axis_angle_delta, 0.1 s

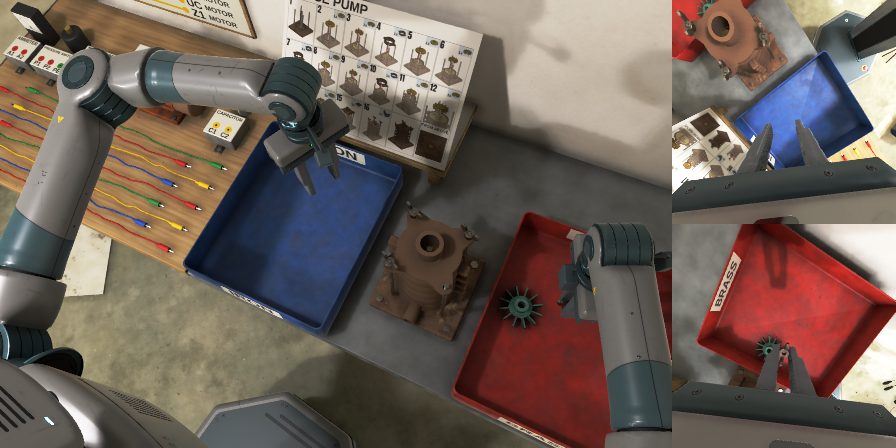R 669 -405 992, 0 0 -100, -87 -49 -1, 17. L 604 65 1104, 2 -1 -100, -94 35 -2, 42. Base. Camera 272 -333 1980, 28 33 -90, 57 -81 -12

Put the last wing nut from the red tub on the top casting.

right position: -2.1 4.2 6.4; rotation: 0.01 0.02 1.00 3.0; gripper: 0.0
left position: -2.2 5.4 -1.0; rotation: 0.35 0.93 -0.10 0.8
